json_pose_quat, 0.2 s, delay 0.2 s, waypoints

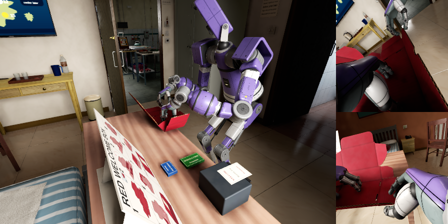R 433 -160 804, 18 69 -71, 97 -25 0, 30, tips 15 24 124, 21 69 125, 4 70 125, -12 70 122. L 509 33 777, 11 2 -99, -25 97 0, 74, tips 14 -5 125, 24 -95 125, 6 -93 125, -10 -41 64. Base. Camera 906 816 1254, -41 -81 -43, -89 46 -2
{"right": {"position": [0.433, -0.160, 0.804], "rotation": [0.235, -0.730, -0.566, -0.303], "gripper": 0.030, "thumb": [0.015, 0.024, 0.124], "index": [0.021, 0.069, 0.125], "middle": [0.004, 0.070, 0.125], "ring": [-0.012, 0.070, 0.122]}, "left": {"position": [0.509, 0.033, 0.777], "rotation": [0.054, -0.125, 0.991, 0.005], "gripper": 0.074, "thumb": [0.014, -0.005, 0.125], "index": [0.024, -0.095, 0.125], "middle": [0.006, -0.093, 0.125], "ring": [-0.010, -0.041, 0.064]}, "base": [0.000, 0.000, 0.000]}

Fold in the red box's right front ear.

{"right": {"position": [0.483, -0.136, 0.801], "rotation": [0.236, -0.726, -0.571, -0.302], "middle": [0.004, 0.069, 0.125], "ring": [-0.012, 0.069, 0.122]}, "left": {"position": [0.509, 0.037, 0.763], "rotation": [0.049, -0.121, 0.991, 0.011], "gripper": 0.077, "thumb": [0.015, -0.001, 0.124], "index": [0.024, -0.093, 0.126]}}
